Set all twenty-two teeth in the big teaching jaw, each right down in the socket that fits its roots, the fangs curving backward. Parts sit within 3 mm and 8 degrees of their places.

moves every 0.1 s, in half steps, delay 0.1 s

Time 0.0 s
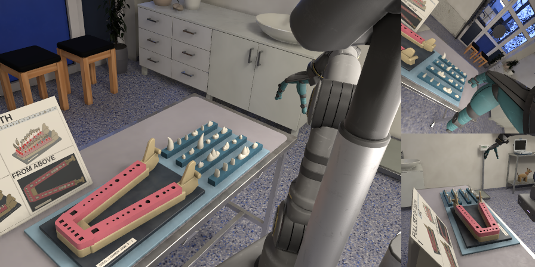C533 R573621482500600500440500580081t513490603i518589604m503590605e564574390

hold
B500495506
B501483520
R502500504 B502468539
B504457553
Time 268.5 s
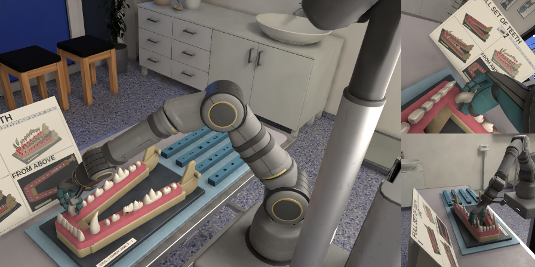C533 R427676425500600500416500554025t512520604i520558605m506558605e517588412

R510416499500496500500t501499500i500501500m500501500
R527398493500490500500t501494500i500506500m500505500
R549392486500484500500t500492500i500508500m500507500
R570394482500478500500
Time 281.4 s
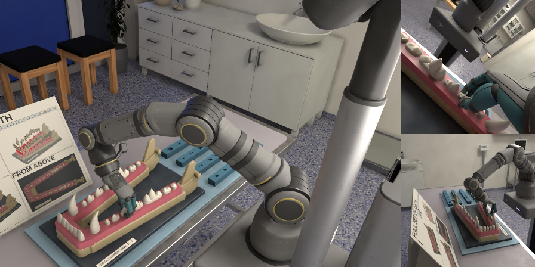C533 R461679426500600500568500427009t513528605i520550606m505550605e506600415

Rt500498500i500502500m500502500
R500496502t500498500i500503500m500502500
R500492502t500497500i500503500m500503500
R502478500t500494500i500507500m500506500
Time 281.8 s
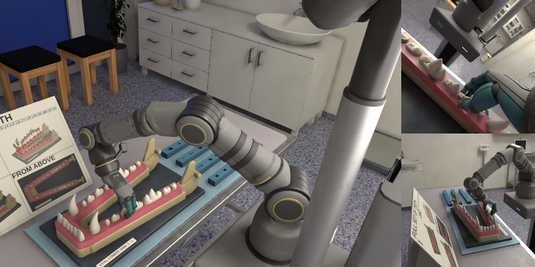C533 R461679426500600500568500427013t513526605i521552606m505552606e506600415

R502458502t500495500
R509430507i500504500
R516408516t500499500i499500500m500501500
R525388527t500495500i499505500m500505500
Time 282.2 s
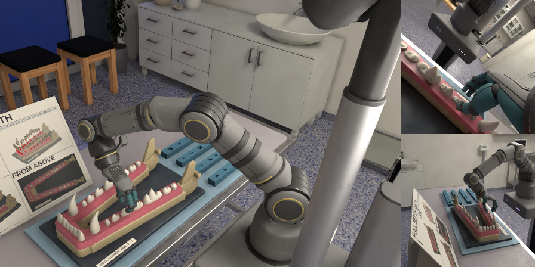C533 R461671427500600500568500427024t512521605i521558606m505557606e508597415

R532378535t500489500i500510500m500511500
R537374538500500500500
R539378538
R534400534
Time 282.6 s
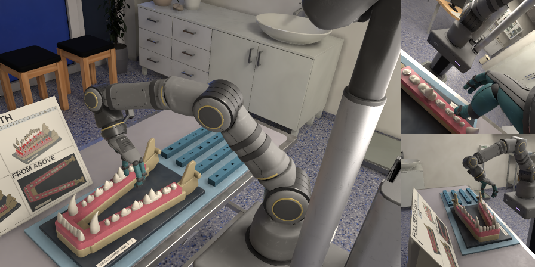C533 R466651432499600500568500427042t512512605i520567606m505567606e515590416

R527426529
R518458520
R509480511
hold
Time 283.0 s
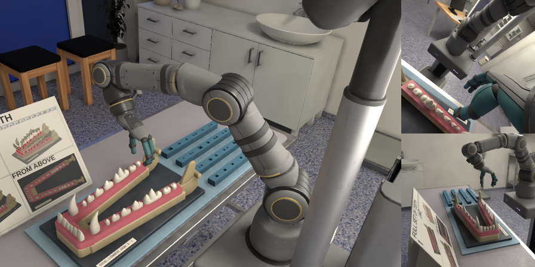C533 R471640436500600500568500427045t512510605i520568606m505568606e519587417

hold
hold
hold
hold
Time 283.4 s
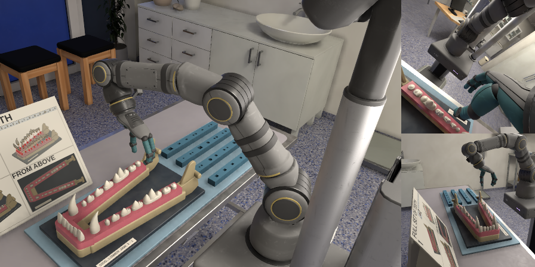C533 R471639436500600500568500427045t512510605i520568606m505568606e519587417

hold
hold
hold
hold
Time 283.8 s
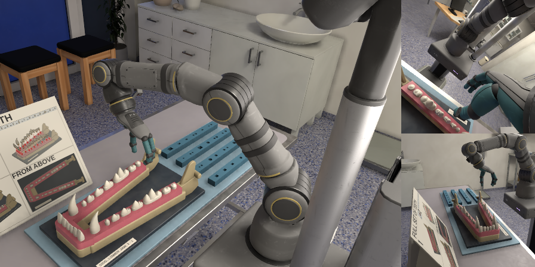C533 R471639436500600500568500427045t512510605i520568606m505568606e519587417

done
